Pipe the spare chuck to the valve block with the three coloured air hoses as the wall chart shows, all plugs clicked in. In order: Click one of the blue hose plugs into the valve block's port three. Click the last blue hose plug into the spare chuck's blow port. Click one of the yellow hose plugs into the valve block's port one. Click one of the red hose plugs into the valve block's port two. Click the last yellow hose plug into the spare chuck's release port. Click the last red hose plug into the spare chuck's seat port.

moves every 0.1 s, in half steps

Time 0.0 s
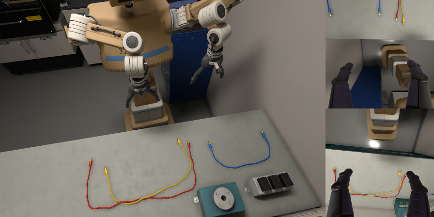C556 R471669375500600500597500523126t500426646i500574647e423592403 L548657400500600500403500476126t500575646i500426647e567584451

R497498503 L497498503
hold
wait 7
L497496503t500499500i500501500
L497494503t500488500i500512500
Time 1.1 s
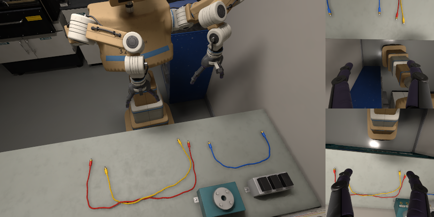C556 R471669375500600500597500524126t500426646i500574647e423592403 L548657400500600500403500476126t500574646i500426647e567584451

Lt500488500i500512500
L497494503t500490500i500511500e492494500
Lt500493500i500511500
Lt500494500i500511500
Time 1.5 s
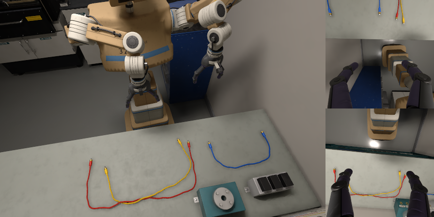C556 R471669375500600500597500524126t500426646i500574647e423592403 L548656400500600500403500476102t500560647i500442647e566583452

Lt500495500i500511500
Lt500494500i500511499
Lt500493500i500511495
Lt500492500i500512490
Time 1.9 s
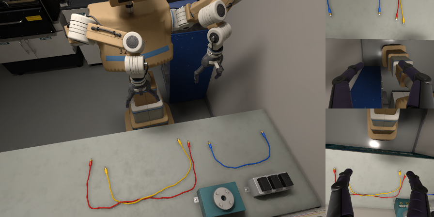C556 R471669375500600500597500524126t500426646i500574647e423592403 L548656400500600500403500476079t500552647i500456645e566583452

L495496503t500492499i500513485
Lt500492496i500511489
Lt500492492i500510494
L497496503t500492489i500509498
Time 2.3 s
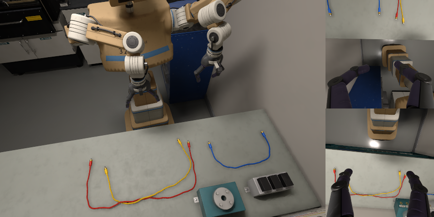C556 R471669375500600500597500524126t500426646i500574647e423592403 L548656400500600500403500476052t500541642i500472631e566583452

Lt500489488i500506499
Lt500490492i500505500
Lt500492496
Lt500495499
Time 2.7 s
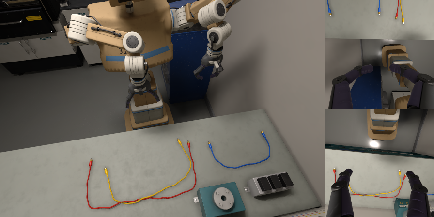C556 R471669375500600500597500524126t500426646i500574647e423592403 L548656400500600500403500476033t500528631i500479631e566583452

Lt500495500
R497490503e505502495 L497490503t500495500e501498494
R497474503e506494492 L497474503e500482492
R495458503e508484492 L497456503e499464494
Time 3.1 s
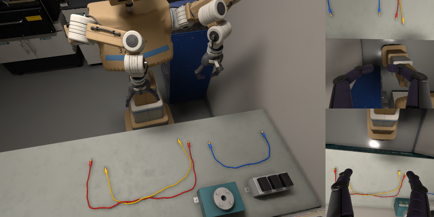C556 R471667375500600500597500524126t500426646i500574647e423592403 L548654400500600500403500476026t500523630i500479631e566581451

R495448503e511474495 L497446503e495454495
R495444503e511464502 L497442503e493452496
R497446503e512458506 L497444503e493452496
R497454503e507460503 L497454503e497456495
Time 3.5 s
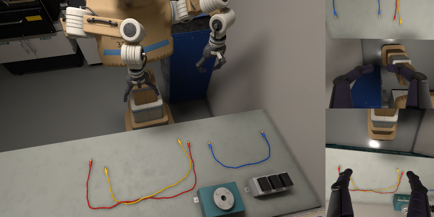C556 R471656375500600500597500524126t500426646i500574647e424584402 L548643401500600500403500477026t500522630i500479631e566571452

R497472503e503472495 L496472501e503468493
R495490503
hold
hold
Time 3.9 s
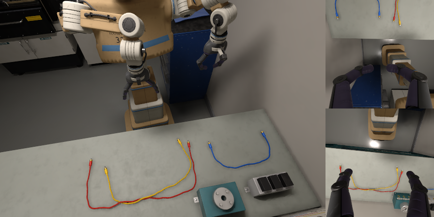C556 R471653375500600500597500524126t500426646i500574647e424580401 L548640400500600500403500477026t500522630i500479631e566567451

hold
L497496505
B500501498
B499505490
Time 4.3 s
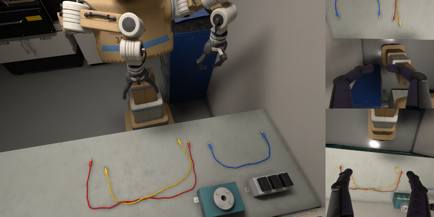C556 R471653375500600500597500523126t500426646i500574647e424580401 L548640400500600500403500477026t500522630i500479631e566567451

B498512478
B498519464
B498525452
B497530442
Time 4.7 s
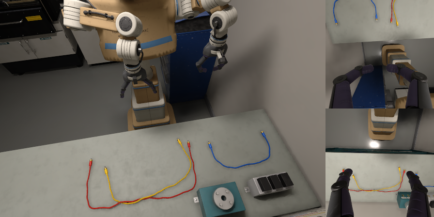C556 R468653376500600500599500514126t500426646i500574647e424580407 L547640394500600500401500486026t500522630i500479631e570567443

B496535434
B496538427
B497541421
B497543418
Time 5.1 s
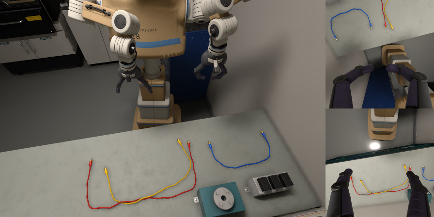C556 R462653380500600500600500494126t500426646i500574647e425580419 L543640382500600500400500506026t500522630i500479631e576567425

B496544418
B496542421
B497541423
L497496505 B497536431
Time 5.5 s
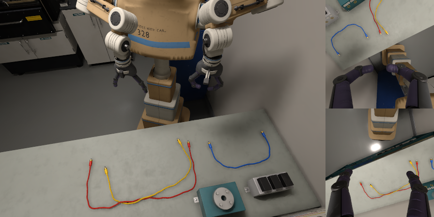C556 R458653385500600500596500472126t500426646i500574647e429580431 L537640369500600500404500528026t500522630i500479631e578567404

B497533438
B497527448
B498520461
B498514472
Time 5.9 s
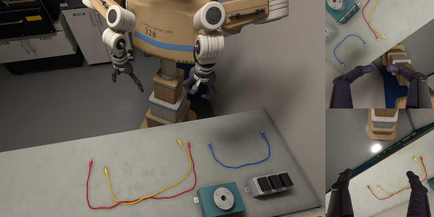C556 R454653389500600500591500458126t500426646i500574647e433580439 L530640361500600500409500542026t500522630i500479631e576567390

B499508486
B499504491
B498504485
B495507471
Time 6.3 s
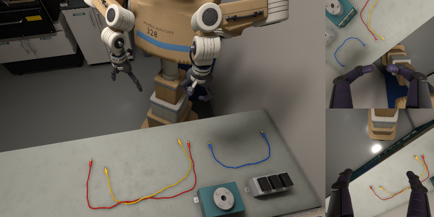C556 R453653391500600500589500454126t500426646i500574647e434580442 L527640360500600500411500546026t500522630i500479631e575567386

B493511457
B492514444
B491517434
B490519428
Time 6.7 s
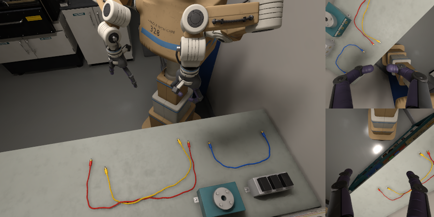C556 R447653400500600500581500441126t500426646i500574647e436580453 L516640358500600500419500559026t500522630i500479631e567567377

B489520423
B489521421
B489520424
B490519428
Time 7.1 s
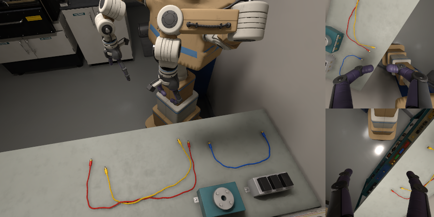C556 R441653414500600500566500425126t500426646i500574647e442580469 L499640358500600500434500575026t500522630i500479631e553567366

B491517436
B492514447
B494510460
B496506475
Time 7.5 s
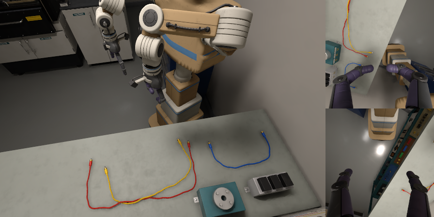C556 R439653425500600500554500416126t500426646i500574647e447580479 L488640361500600500446500584026t500522630i500479631e541567360

R501498506
hold
hold
L505500503 B500500500
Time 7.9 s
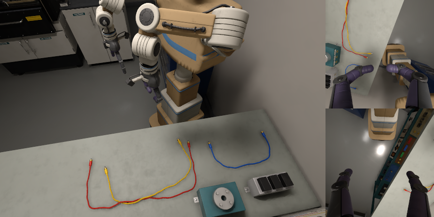C556 R438653427500600500552500415126t500426646i500574647e449580480 L486640362500600500448500585026t500522630i500479631e540567360

L518514500500498500500e512504491
L536532496500494500500e529506483
L559556488500486500500e549514472
L578574484500480500500e562532459
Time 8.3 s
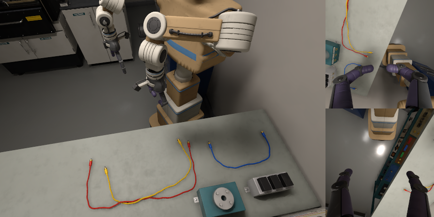C556 R438653427500600500552500415126t500426646i500574647e449580480 L492646360500600500444500583026t500522630i500479631e546568356

L590588481500476500500e569552451
L592592481500474500500e569564451
L592594481501474498500e567576454
L592592479501474498500
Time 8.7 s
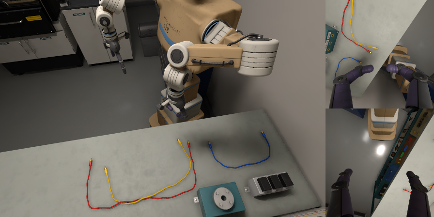C556 R438653427500600500552500415126t500426646i500574647e449580480 L511666355501600501430500572026t500522630i500479631e561581347

L589592475500474498500
L588594473500474500500
L586594472500474500500
L585596470500474498500e579600496
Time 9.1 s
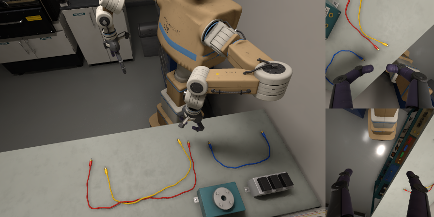C556 R438653427500600500552500415126t500426646i500574647e448580480 L528685349501600503418499558026t500522630i500479631e577598342

L585594470498474499500e578598509
L592590471498474499500
L599584477498474500500e584564534
L605574482500474500500e584542542
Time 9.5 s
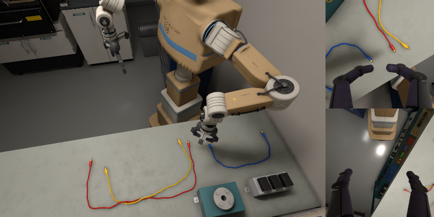C556 R438653427500600500552500415126t500426646i500574647e448580480 L547705343501600504409499541026t500522630i500479631e595616347

L612562488498474499500e581518549
L624554494498474499500e581506557
L625538506498474500500e582506569
L630528519500474500500e582506582
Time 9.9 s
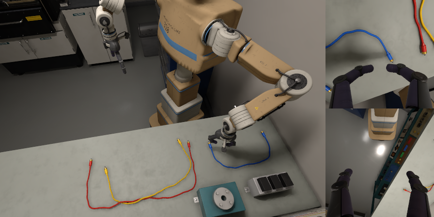C556 R438653427500600500552500415126t500426646i500574647e448580480 L571717342501600504403500524026t500522630i500479631e612619359

L627512534500474500500e579504593
L627504545500474498500e572494598
L622498550500474500500e560488599
L624496556500474500500e550482599
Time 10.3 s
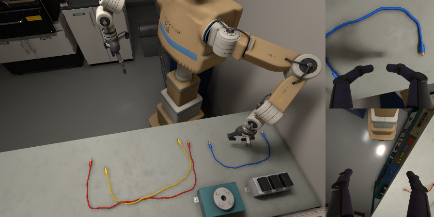C556 R438653427500600500552500415126t500426646i500574647e448580480 L596719350500600504400500506026t500522630i500479631e627618379

L622496558500474500500e539474589
L620498557501474498500e524454566
L615498543501476498500e507442529
L601496530500482500500e497440503
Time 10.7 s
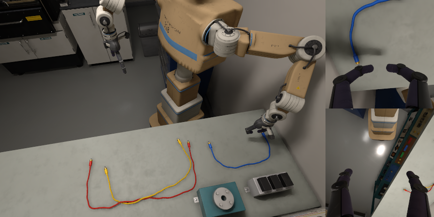C556 R438653427500600500552500415126t500426646i500574647e449580480 L620719360500600505401500488026t500522630i500479631e632610393

L577498515498488500500e494460491
L555496508e493474487
L526496504500498500500
L509496504
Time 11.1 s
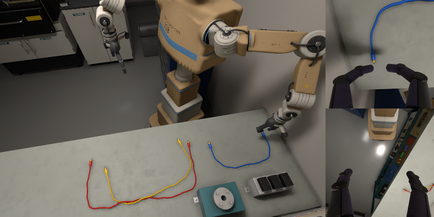C556 R438653427500600500552500415126t500426646i500574647e449581480 L632719362499600505402500482026t500522630i500479631e631603392

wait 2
L499498502
hold
L499498502
L498498500
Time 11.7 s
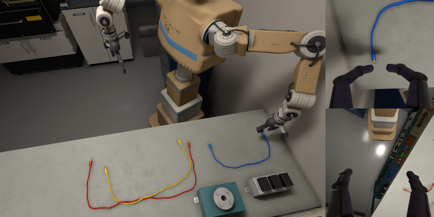C556 R438653427500600500552500415126t500426646i500574647e449580480 L632719362499600505402500482026t500522630i500479631e631603391

hold
hold
hold
L505508505500498500500
L510522506
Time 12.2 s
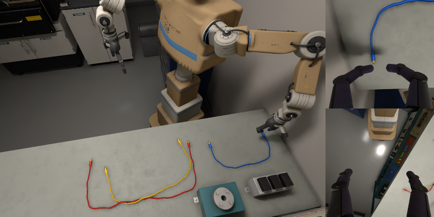C556 R438653427500600500552500415126t500426646i500574647e449580480 L632719362499600505402500482026t500522630i500479631e631604391

L514538507500498500500
L516544507498496499500
L516548507
L516548507500498500500
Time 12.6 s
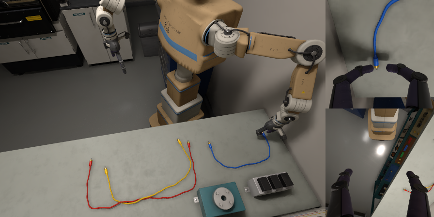C556 R438653427500600500552500415126t500426646i500574647e449580480 L635729362499600505402500480026t500522630i500479631e631612389

L512540506500498500500
L505534503e498540500
L503524503e499532504
L501514504e499524506
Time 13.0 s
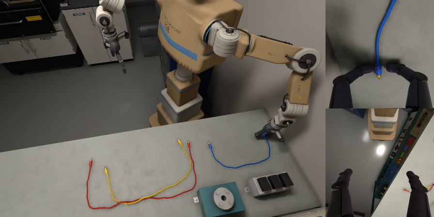C556 R438653427500600500552500415126t500426646i500574647e448580480 L637736363499600505402500479025t500522629i500480630e631619389

L501510504t500502500
L501510504t500499500i500503500
Lt500497500i500507499
Lt500495500i500509498
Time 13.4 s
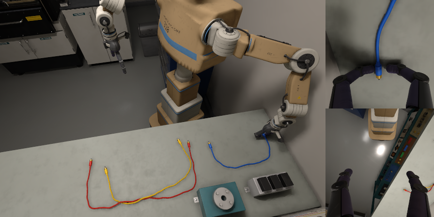C556 R438653427500600500552500415126t500426646i500574647e449580480 L637736363499600505402500479021t500521627i500483628e631620390

L501506504t500495500i500509498
L501498504t500491498i500513494
L501492504t500489497i500516492
Li500514493
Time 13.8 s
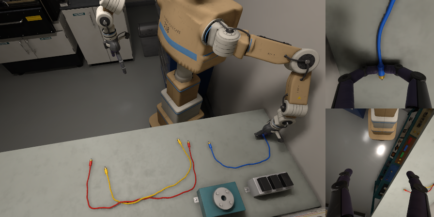C556 R439653427500600500552500415126t500426646i500574647e449580480 L637737363499600505402500479008t500515627i500491626e631620390

L501494504t500487495i500516493
L501494504i500517491
Lt500486493i500518490
Lt500486492i500520488
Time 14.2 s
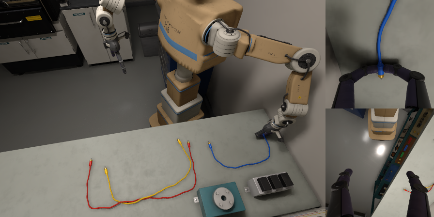C556 R438653427500600500552500415126t500426646i500574647e448580480 L637736363499600505402500479007t500514628i500490628e631619390

hold
hold
L500496502
L500486502
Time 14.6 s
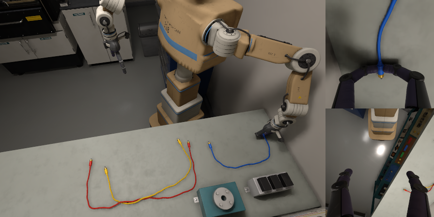C556 R438653427500600500552500415126t500426646i500574647e448580480 L637736363499600505402500479007t500513628i500490629e631619390

L499474502
L499460504
L501454504
L501456504
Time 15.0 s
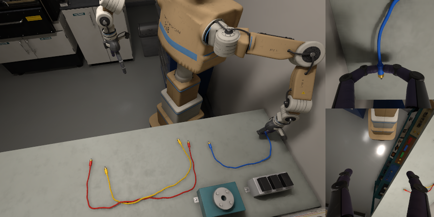C556 R438653427500600500552500415126t500426646i500574647e448580480 L637728363499600505402500479007t500513628i500490629e632613391

L500466502
L500480502
hold
hold
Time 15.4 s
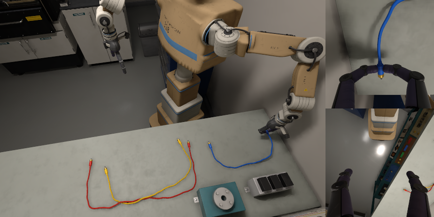C556 R438653427500600500552500415126t500426646i500574647e449580480 L637725363499600505402500479007t500513629i500490629e632609392

hold
hold
hold
L501496504
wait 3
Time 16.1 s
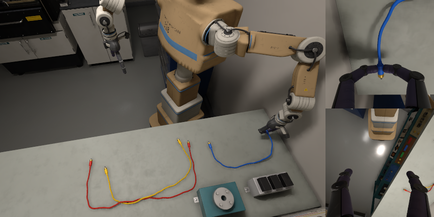C556 R438653427500600500552500415126t500426646i500574647e448580480 L637725363499600505402500479007t500513628i500490629e632609392

L495488497500486500500
L490478492500470500500e501498504
L482470486500448500500e502502508
L477468481500428500500e502504510
